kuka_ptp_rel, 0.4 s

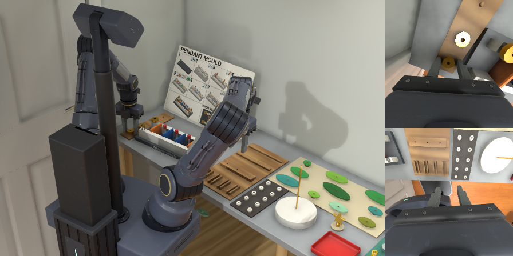R joints -63 -13 -48 115 -29 80 27, 313 -259 214, 0 0 -100, -9 -100 0, 40. L joints -4 32 -23 103 -11 42 2, 446 321 18, 0 0 -100, 18 -98 0, 40. Torso joints 476. Camera -1077 -991 1236, 71 47 -52, 55 -84 0

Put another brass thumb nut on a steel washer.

L: PTP_REL {A1 0.12, A2 0.18, A3 0.00, A4 0.00, A5 0.02, A6 -0.11, A7 -0.07}
L: GRIP(18.2)
